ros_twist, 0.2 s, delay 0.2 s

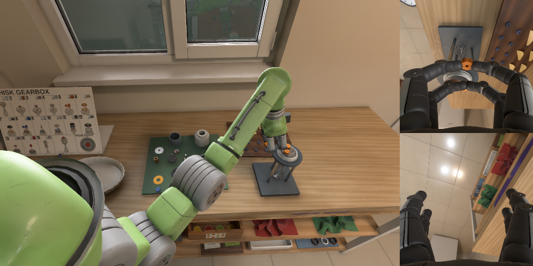R 473 -426 185, 0 0 -100, 64 77 0, 126, tips 18 -74 147, 18 74 147, -18 74 147, -18 -74 147. L 604 17 198, 13 -22 -97, 87 49 0, 11, tips 18 14 130, 18 -13 130, -18 -6 130, -18 6 129. Base. Head 28 46. Camera 105 37 703, 61 33 -72, 47 -88 0

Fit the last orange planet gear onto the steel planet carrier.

right_twist: {linear: {x: 0.001, y: -0.002, z: -0.001}, angular: {x: 0.00, y: 0.00, z: 0.00}}
right_gripper: {position: 0.126}
right_thumb: {thumb_x: 0.000, thumb_y: 0.000, thumb_z: 0.000}
right_index: {index_x: 0.000, index_y: 0.000, index_z: 0.000}
right_middle: {middle_x: 0.000, middle_y: 0.000, middle_z: 0.000}
right_ring: {ring_x: 0.000, ring_y: 0.000, ring_z: 0.000}
left_twist: {linear: {x: 0.015, y: -0.154, z: 0.008}, angular: {x: -0.01, y: 0.00, z: -0.64}}
left_gripper: {position: 0.000}
left_thumb: {thumb_x: 0.000, thumb_y: 0.000, thumb_z: 0.000}
left_index: {index_x: 0.000, index_y: 0.000, index_z: 0.000}
left_middle: {middle_x: 0.000, middle_y: 0.000, middle_z: 0.000}
left_ring: {ring_x: 0.000, ring_y: 0.000, ring_z: 0.000}
cmd_vel: {linear: {x: 0.000, y: 0.000}, angular: {z: 0.00}}
head: {pan: 0.00, tilt: 0.00}
